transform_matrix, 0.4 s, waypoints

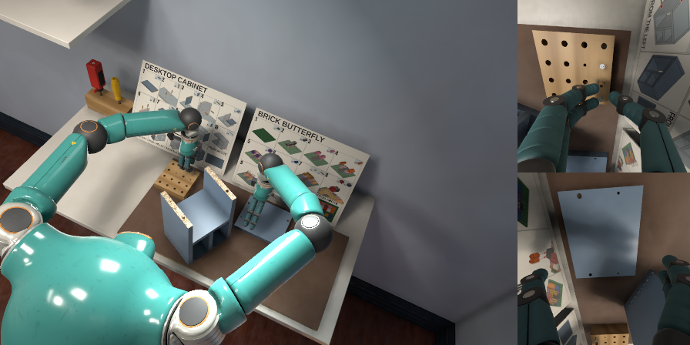R 540 -204 98, 0 0 -100, -100 2 0, 126, tips 0 -88 138, 12 86 139, -12 85 140. L 588 91 85, -1 0 -100, 100 -1 -1, 13, tips 0 16 145, 12 -14 147, -12 -14 147. Base. Camera -187 -340 1284, 58 13 -80, 39 -91 13
right matrix: -0.017 -1.000 -0.001 0.540 -1.000 0.017 -0.001 -0.204 0.001 0.001 -1.000 0.098; gripper: 0.126; thumb: 0.000 -0.088 0.138; index: 0.012 0.086 0.139; middle: -0.012 0.085 0.140
left matrix: 0.006 1.000 -0.009 0.588 1.000 -0.006 -0.001 0.091 -0.001 -0.009 -1.000 0.085; gripper: 0.013; thumb: 0.000 0.016 0.145; index: 0.012 -0.014 0.147; middle: -0.012 -0.014 0.147
base: 0.000 0.000 0.000

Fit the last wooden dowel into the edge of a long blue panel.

right matrix: -0.017 -1.000 -0.001 0.539 -1.000 0.017 -0.001 -0.204 0.001 0.001 -1.000 0.097; thumb: 0.000 -0.087 0.138; middle: -0.012 0.086 0.139
left matrix: 0.014 1.000 -0.002 0.587 1.000 -0.014 0.005 0.091 0.005 -0.002 -1.000 0.059; thumb: 0.000 0.016 0.146
